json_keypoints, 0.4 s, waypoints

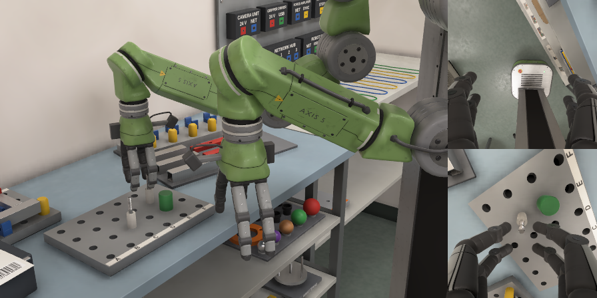R 492 -267 81, 0 0 -100, -11 99 0, 30, tips 19 -23 147, 18 23 146, -18 23 146, -18 -23 146. L 373 109 154, 0 0 -100, 0 -100 0, 126, tips 18 74 147, 18 -74 147, -18 -74 147, -18 74 147. Base. Camera 603 868 606, -24 -90 -38, -96 26 -2
{"right": {"points": [491.8, -267.0, 201.2, 494.6, -291.9, 81.3, 489.1, -242.0, 81.2], "thumb": [18.6, -23.1, 146.5], "index": [18.4, 23.0, 146.2], "middle": [-18.4, 22.5, 146.2], "ring": [-18.4, -23.3, 146.2]}, "left": {"points": [373.5, 109.2, 274.0, 373.2, 36.2, 154.0, 373.2, 182.3, 154.1], "thumb": [18.4, 74.0, 146.6], "index": [18.4, -74.1, 146.5], "middle": [-18.4, -74.1, 146.5], "ring": [-18.4, 74.1, 146.5]}, "base": [0.0, 0.0, 0.000]}

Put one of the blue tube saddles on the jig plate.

{"right": {"points": [459.2, -317.3, 239.1, 458.0, -341.9, 118.9, 459.5, -291.6, 119.2], "thumb": [18.6, -22.6, 146.4], "index": [18.4, 23.1, 146.1], "middle": [-18.4, 22.9, 146.2], "ring": [-18.4, -23.5, 146.2]}, "left": {"points": [373.2, 109.4, 274.1, 373.1, 36.3, 154.0, 373.1, 182.4, 154.1]}, "base": [0.0, 0.1, 0.000]}
